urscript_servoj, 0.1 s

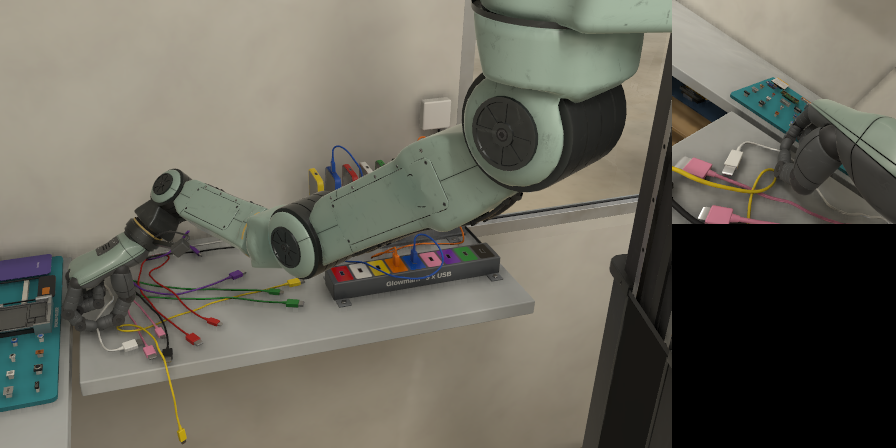R joints 48 47 40 49 -77 -73, 663 -388 857, 15 19 -97, 92 33 21, 0, tips 23 48 129, 26 63 131, 8 54 76, -14 51 67. Torso joints 645. Camera 285 672 1612, -2 -88 -47, -100 2 -1
servoj([0.8359, 0.8155, 0.6980, 0.8534, -1.3386, -1.2811])
rq_move(255)
set_thumb([0.023, 0.048, 0.129])
set_index([0.026, 0.063, 0.131])
set_middle([0.008, 0.054, 0.076])
set_ring([-0.014, 0.051, 0.067])
set_torso([0.645])

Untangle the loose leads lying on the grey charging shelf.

servoj([0.8359, 0.8129, 0.7042, 0.8526, -1.3413, -1.2782])
set_thumb([0.023, 0.050, 0.125])
set_index([0.026, 0.061, 0.128])
set_middle([0.008, 0.053, 0.082])
set_ring([-0.013, 0.050, 0.072])
